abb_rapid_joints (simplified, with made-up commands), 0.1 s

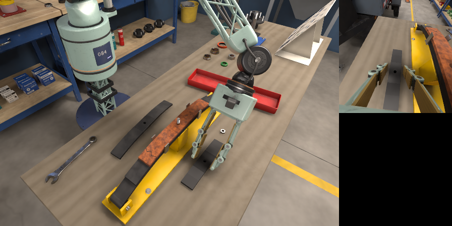R joints 4 64 66 -46 57 -67, 1025 -274 36, 1 -60 -80, -100 -2 0, 60. Torso joints 147. Camera 1173 -673 645, -43 56 -71, 78 62 2
MoveAbsJ [4.2,63.8,65.8,-45.5,56.6,-67.2], v10, fine, tool0;
g_MoveTo 60.2;
Set_torso [146.8];

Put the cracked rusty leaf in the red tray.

MoveAbsJ [4.2,63.3,65.8,-45.3,56.9,-67.6], v30, fine, tool0;
